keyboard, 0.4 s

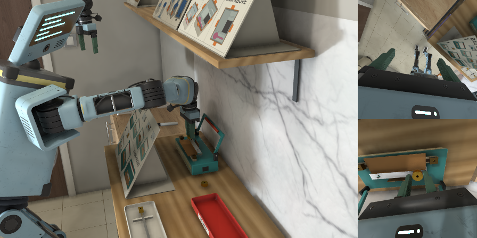R 15 698 1530, 0 100 0, -38 0 92, 31. L -444 344 1774, 0 100 0, 67 0 -75, 110. Base. Camera 799, -2 38 93, 100 5 0

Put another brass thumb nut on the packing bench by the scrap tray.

R> f6 e12 x31
